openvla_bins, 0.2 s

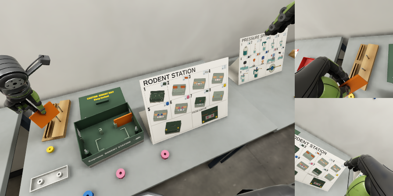R 308 -118 302, 0 66 76, -20 -74 64, 96, tips 15 -12 123, 21 106 124, 4 106 125, -13 107 122, -28 104 102. L -393 46 530, 17 70 69, 89 19 -41, 0, tips 15 -39 124, 24 -54 125, 6 -55 125, -10 -43 56, -22 -42 51. Base. Camera 628, 0 -65 -76

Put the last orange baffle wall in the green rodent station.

128 128 128 128 128 128 255 128 128 128 128 128 128 128 128 128 128 128 128 128 128 128 155 128 122 122 156 148 0 128 128 128 128 128 128 128 128 128 128 128 128 128 128 128 128 128 128
